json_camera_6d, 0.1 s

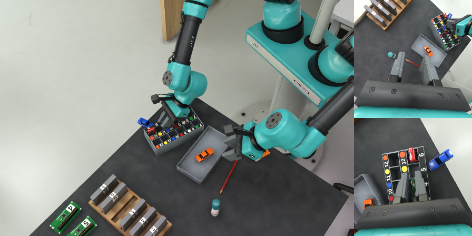R -44 14 1478, -51 70 50, -50 -72 49, 12. L 154 91 1166, -62 34 71, 15 -83 53, 33. Camera 1332, -3 -54 -84
{"right": {"position": [-0.044, 0.014, 1.478], "rotation": [-0.701, -0.002, -0.713, -0.496, -0.717, 0.490], "gripper": 0.012}, "left": {"position": [0.154, 0.091, 1.166], "rotation": [-0.768, -0.440, -0.465, 0.153, -0.832, 0.533], "gripper": 0.033}}

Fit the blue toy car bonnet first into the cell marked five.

{"right": {"position": [-0.044, 0.014, 1.478], "rotation": [-0.702, -0.003, -0.713, -0.495, -0.718, 0.490], "gripper": 0.000}, "left": {"position": [0.154, 0.091, 1.166], "rotation": [-0.768, -0.440, -0.465, 0.153, -0.832, 0.533], "gripper": 0.033}}
